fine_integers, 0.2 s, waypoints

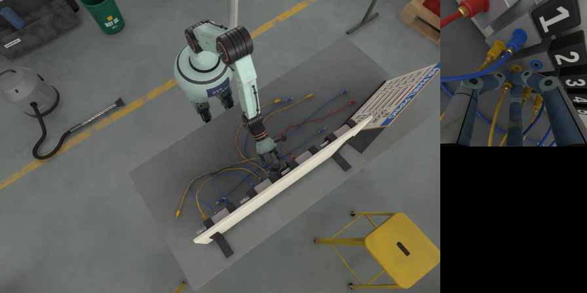R 643 -45 931, 86 -8 -51, 17 -89 42, 4, tips 0 -12 146, 5 2 143, -8 9 147. Base. Camera 837 -365 2083, -35 14 -93, 55 83 -8
64282,-4541,93137,24425,5266,13635,397,0,-1208,14637,494,182,14347,-833,947,14687,0,0,0

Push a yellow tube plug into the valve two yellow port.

64501,-4501,93136,24432,5268,13627,0,0,-427,14252,16,76,14094,61,-47,14089,-5,-10,0
